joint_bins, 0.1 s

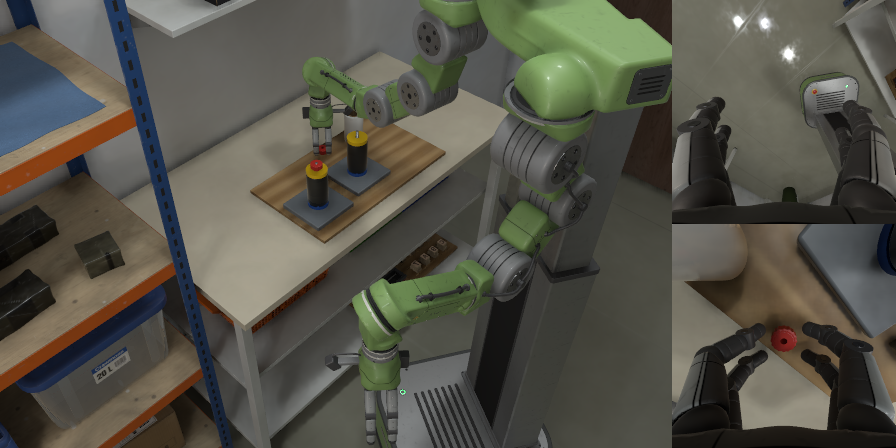R joints 69 17 20 48 32 -103 -115, 257 -647 41, 0 0 -100, 20 98 0, 40, tips 18 -28 147, 18 28 147, -18 29 147, -18 -29 147. L joints 25 -33 70 80 111 159 164, 378 334 225, 0 0 -100, -20 -98 0, 126, tips 18 74 147, 18 -74 147, -18 -74 147, -18 74 147. Torso joints 839. Base. Camera 595 976 1313, -16 -70 -69, -97 24 -2

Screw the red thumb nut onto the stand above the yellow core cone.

128 129 126 126 126 132 126 70 128 134 127 128 121 126 128 120 126 128 136 126 128 128 128 128 128 128 128 255 128 128 128 128 128 128 128 128 128 128 128 128 128 128 128 128
